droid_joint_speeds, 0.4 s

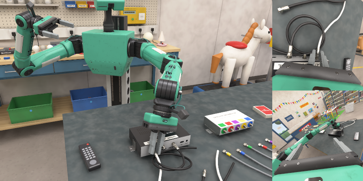R joints 74 26 -32 101 -73 66 1, 564 -13 377, 4 98 -19, 95 -10 -31, 110. L joints 87 37 -78 38 85 -69 38, 864 479 38, 43 -8 -90, 54 -77 33, 16. Torso joints 506. Camera 1405 549 492, -89 -23 -40, -25 97 1

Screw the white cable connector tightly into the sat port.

[-0.01, -0.01, 0.01, 0.01, -0.01, 0.01, 0.01, 0.00, 0.17, -0.58, -0.63, -0.57, -0.55, -0.37, -0.07, 0.86, 0.003]
